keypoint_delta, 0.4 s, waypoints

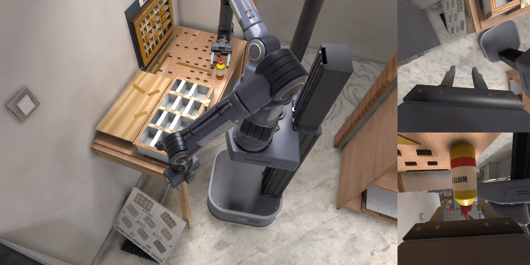R 95 941 1071, -16 24 -96, 99 1 -16, 73. L -62 827 364, 0 100 1, 72 -1 69, 40. Base. Camera 1879, -1 83 56, 100 2 0

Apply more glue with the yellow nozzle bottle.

R530563501455466527444465489 L500500500 B500500500
